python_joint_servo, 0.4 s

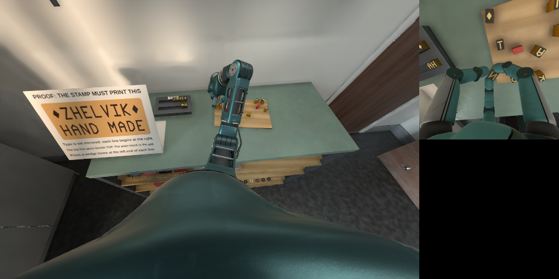R joints 20 45 93 41 -102 144, 605 -93 89, 13 10 -99, -78 -60 -16, 15, tips 0 -9 148, 16 9 152, -17 10 151. Torso joints 501. Base. Camera 97 -8 599, 50 -5 -86, -11 -99 0
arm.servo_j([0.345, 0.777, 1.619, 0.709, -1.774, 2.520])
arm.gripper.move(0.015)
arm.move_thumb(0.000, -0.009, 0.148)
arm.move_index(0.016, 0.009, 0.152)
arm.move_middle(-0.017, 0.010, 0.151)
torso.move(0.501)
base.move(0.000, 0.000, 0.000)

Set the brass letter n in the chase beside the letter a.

arm.servo_j([0.177, 0.932, 1.299, 0.854, -1.844, 2.240])
arm.gripper.move(0.000)
arm.move_index(0.003, 0.002, 0.145)
arm.move_middle(-0.005, 0.003, 0.145)
